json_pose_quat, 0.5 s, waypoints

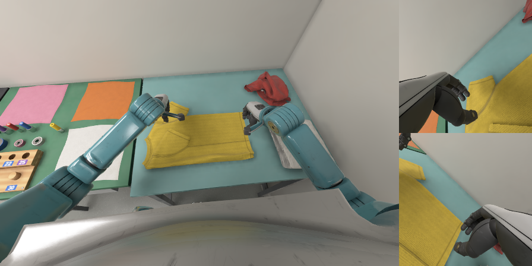R 448 -236 68, 9 0 -100, 100 -1 9, 30, tips 15 24 125, 21 69 125, 4 69 125. L 516 89 72, 9 0 -100, -100 0 -9, 34, tips 15 -22 125, 21 -71 125, 4 -71 125. Base. Head -6 60. Camera 123 -7 578, 50 -5 -87, -10 -99 0
{"right": {"position": [0.448, -0.236, 0.068], "rotation": [0.031, 0.710, 0.703, 0.034], "gripper": 0.030, "thumb": [0.015, 0.024, 0.125], "index": [0.021, 0.069, 0.125], "middle": [0.004, 0.069, 0.125]}, "left": {"position": [0.516, 0.089, 0.072], "rotation": [0.033, -0.706, 0.707, -0.032], "gripper": 0.034, "thumb": [0.015, -0.022, 0.125], "index": [0.021, -0.071, 0.125], "middle": [0.004, -0.071, 0.125]}, "base": [0.000, 0.000, 0.000], "head": [-0.105, 1.049]}

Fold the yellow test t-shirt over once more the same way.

{"right": {"position": [0.501, -0.237, 0.038], "rotation": [0.005, 0.711, 0.703, 0.006], "index": [0.021, 0.069, 0.126], "middle": [0.004, 0.069, 0.126]}, "left": {"position": [0.590, 0.071, 0.042], "rotation": [0.008, -0.707, 0.707, -0.005], "thumb": [0.015, -0.022, 0.124], "index": [0.021, -0.072, 0.125]}}
